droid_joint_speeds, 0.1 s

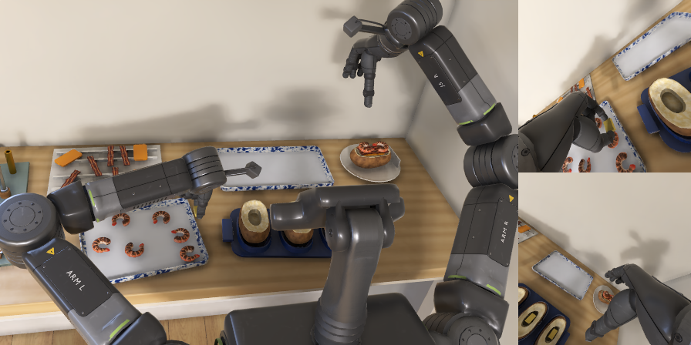R joints 133 31 -74 70 -98 103 -143, 560 -202 1226, 0 0 -100, 100 0 0, 96, tips 15 -12 123, 21 106 124, 4 106 125, -13 107 122, -28 104 102. L joints 113 41 -89 116 68 -87 78, 510 130 953, 0 0 -100, -100 -6 0, 12, tips 16 -29 124, 16 -66 125, 7 -45 65, -10 -42 57, -22 -41 52. Torso joints 186. Base. Camera -291 245 1732, 74 -23 -63, -20 -97 11

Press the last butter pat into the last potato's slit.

[0.00, 0.00, 0.00, 0.00, 0.00, 0.00, 0.00, 0.00, 0.000, 0.000, 0.000, 0.000, 0.000, 0.000, 0.000, 0.000, 0.000, 0.000, 0.000, 0.000, 0.000, 0.000, 0.000, -0.08, -0.60, 0.05, -0.26, -0.08, -0.01, 0.15, 1.00, 0.000, 0.000, 0.000, 0.000, 0.000, 0.000, 0.000, 0.000, 0.000, 0.000, 0.000, 0.000, 0.000, 0.000, 0.000, 0.000, 0.000, 0.000, 0.00]
